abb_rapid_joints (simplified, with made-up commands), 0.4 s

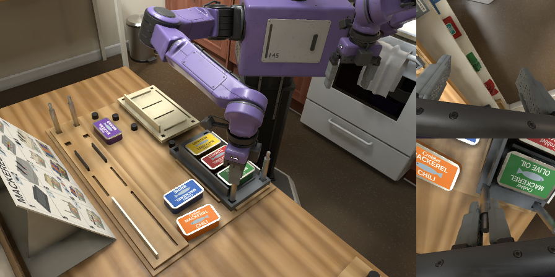R joints 112 40 64 86 -44 -96 2, 568 -223 125, 0 -1 -100, -93 38 -1, 15. L joints 142 40 69 123 100 100 -138, 346 96 258, 0 0 -100, 0 100 0, 94. Torso joints 749. Base. Camera 1132 -341 757, -74 6 -67, 4 100 4
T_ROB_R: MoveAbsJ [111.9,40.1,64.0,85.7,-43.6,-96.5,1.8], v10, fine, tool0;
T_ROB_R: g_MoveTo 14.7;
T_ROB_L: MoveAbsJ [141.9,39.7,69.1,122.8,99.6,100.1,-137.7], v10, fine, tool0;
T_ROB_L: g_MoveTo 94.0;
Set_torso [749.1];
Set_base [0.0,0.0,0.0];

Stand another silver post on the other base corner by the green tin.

T_ROB_R: MoveAbsJ [111.4,40.7,64.1,85.8,-43.9,-95.8,1.1], v10, fine, tool0;
T_ROB_R: g_MoveTo 0.0;
Set_base [-0.1,0.0,0.0];
